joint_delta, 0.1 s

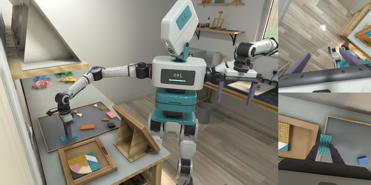R joints 69 81 -83 66 -88 77 28, 394 -638 72, 0 0 -100, -68 -74 0, 46. L joints -11 130 37 114 -46 91 -138, 340 281 382, 0 0 -100, 0 -100 0, 128. Torso joints 396. Base. Camera 1253 -22 804, -90 -17 -41, -19 98 1

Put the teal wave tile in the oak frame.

R505464510481486512713490 L500499500500500500500500 B500500500
